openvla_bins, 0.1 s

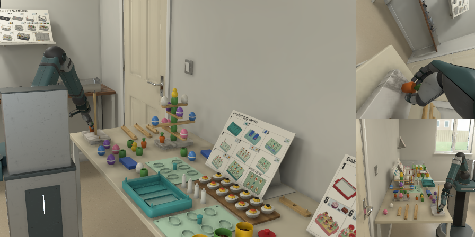R -507 44 2334, 38 84 38, -33 -27 91, 33, tips 16 22 124, 22 70 126, 4 69 125. Base. Camera 745, 3 -96 -27

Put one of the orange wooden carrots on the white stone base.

127 122 125 128 127 128 116 128 129 128 128 128 128 128 128 128 128 128 128
